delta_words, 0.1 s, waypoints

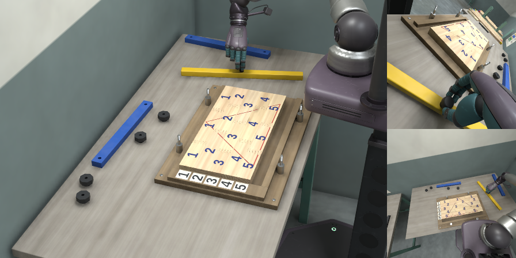R 148 1105 1919, 0 100 0, -11 0 -99, 18, tips 15 31 125, 21 65 126, 4 61 125, -10 40 66, -21 39 59. Base. Camera 1148, -1 59 81, 100 2 0

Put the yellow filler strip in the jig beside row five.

R up 8 tipaway 0 close 15t501515495i499486496m500499500r500500500l500500500 B500500500
